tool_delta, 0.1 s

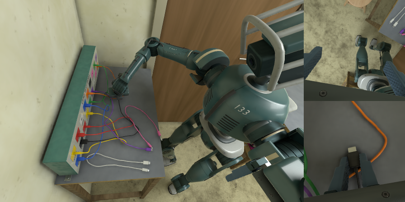R -104 725 622, -13 87 47, 96 0 27, 20. L 230 296 14, 0 100 0, -34 0 94, 110. Base. Camera 740, 12 76 63, 99 -15 0

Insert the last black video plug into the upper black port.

R500500501500500500480 L500500500 B500500500
